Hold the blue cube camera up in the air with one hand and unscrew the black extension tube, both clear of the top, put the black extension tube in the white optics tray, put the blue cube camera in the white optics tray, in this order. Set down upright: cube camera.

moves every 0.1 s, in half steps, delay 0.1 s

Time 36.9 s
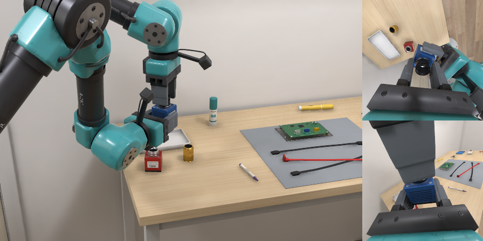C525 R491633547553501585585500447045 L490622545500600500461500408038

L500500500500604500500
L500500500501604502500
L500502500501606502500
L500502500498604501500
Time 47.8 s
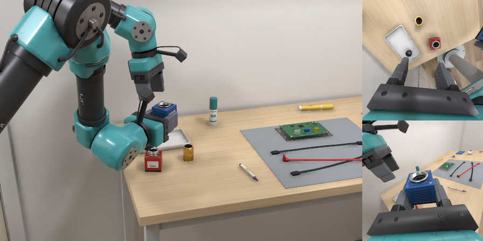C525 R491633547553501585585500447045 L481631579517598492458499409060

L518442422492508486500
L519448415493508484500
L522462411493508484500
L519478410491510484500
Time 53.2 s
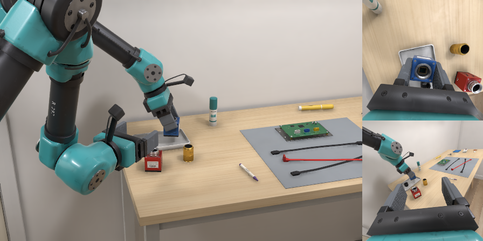C525 R476633524553501585585500447080 L495667602542591496492500400045

hold
hold
hold
L500518500
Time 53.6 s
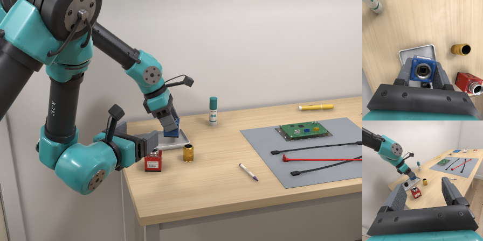C525 R476633524553501585585500447080 L495667602542591497492500400045

L500534500
L500534500
L500524500
L500512500
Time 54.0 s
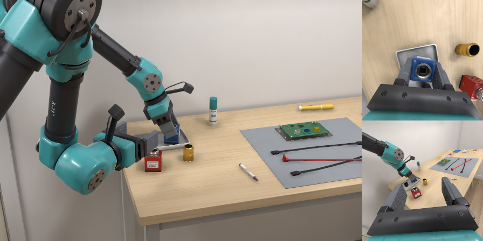C525 R476633524553501585585500447080 L495673602542591497492500400045

L500504500500500500513
hold
hold
hold
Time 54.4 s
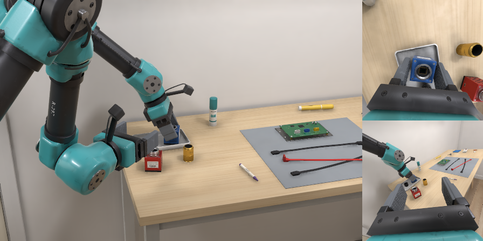C525 R476633524553501585585500447080 L495674602542591497492500400058

hold
hold
L497476497
L496450495500500500522
L491430491
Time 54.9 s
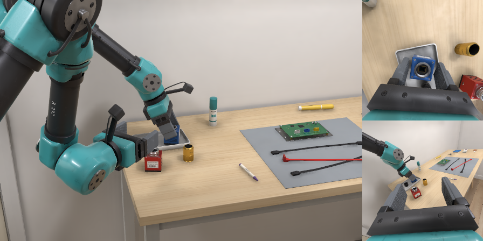C525 R476633524553501585585500447080 L494671602542591497492500400058

L484426483
L477424478
L474426472
L472436471
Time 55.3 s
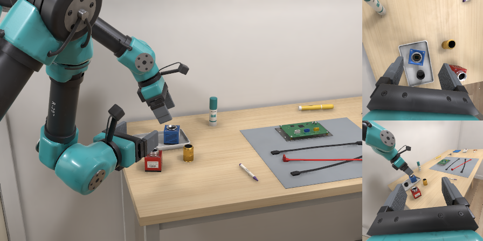C525 R476633524553501585585500447080 L490654598542591497492500400080

L473448475
L485470485
hold
hold
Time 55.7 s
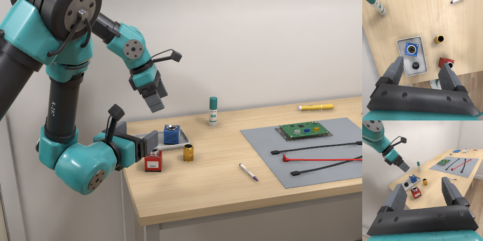C525 R476633524553501585585500447080 L486645594542591497492500400080

hold
hold
hold
hold
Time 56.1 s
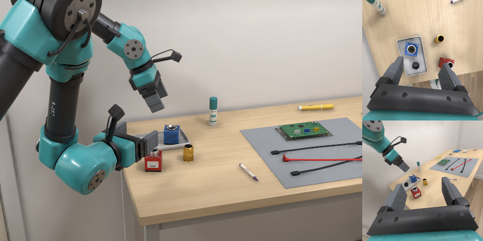C525 R476633524553501585585500447080 L486645594542591497492500400080

hold
hold
hold
hold
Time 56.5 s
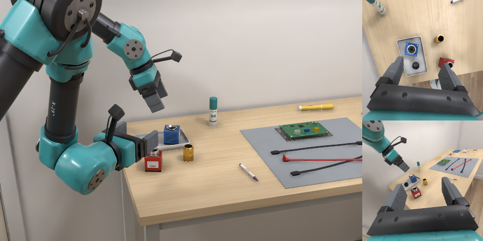C525 R476633524553501585585500447080 L486645594542591497492500400080

done
